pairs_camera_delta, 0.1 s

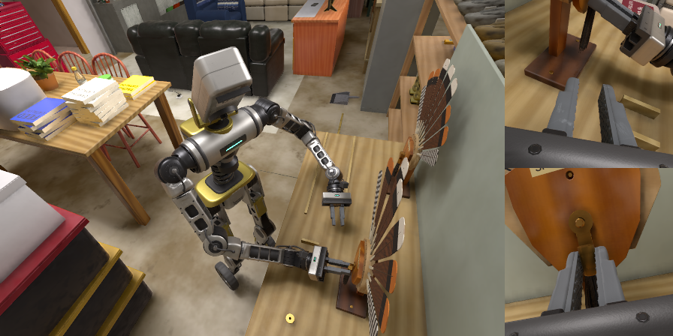R 322 343 833, 87 1 -49, -36 69 -62, 14. L 341 219 978, -6 91 -41, -99 0 15, 22. Base. Camera 1015, -10 -70 -71

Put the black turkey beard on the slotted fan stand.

R: position x=+3 y=+0 z=-1 grip=-14 | L: position x=+0 y=+0 z=+0 | base forward=+0 left=+0 turn_left=+0.0
